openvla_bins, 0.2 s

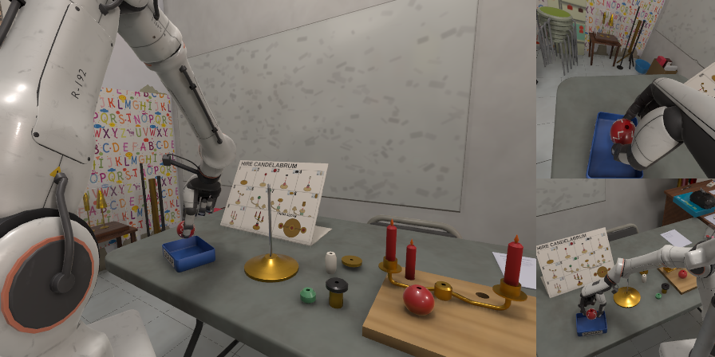R -252 150 829, -24 97 8, -31 -15 94, 28, tips 20 32 176, 21 98 178, 9 64 89, -15 61 79, -31 60 72. Base. Camera 378, -3 -99 -16

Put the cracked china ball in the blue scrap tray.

127 131 129 129 127 127 24 128 128 128 128 128 128 128 128 128 128 128 128 128 128 128 128 128 128
